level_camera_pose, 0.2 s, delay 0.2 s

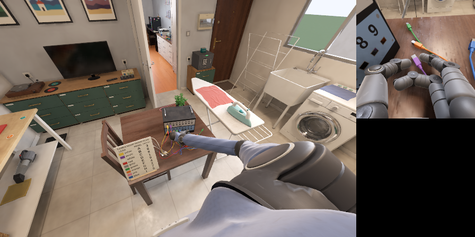R 128 972 755, 63 64 45, 46 16 -87, 0, tips 0 -22 169, 15 18 178, -15 -25 119. Base. Camera 1737, 0 69 72, 100 0 0
R532743439563564545546516413000t500500500i500500500m500500500 B500500500

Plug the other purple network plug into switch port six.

R533744439563564545546517413000i500501500
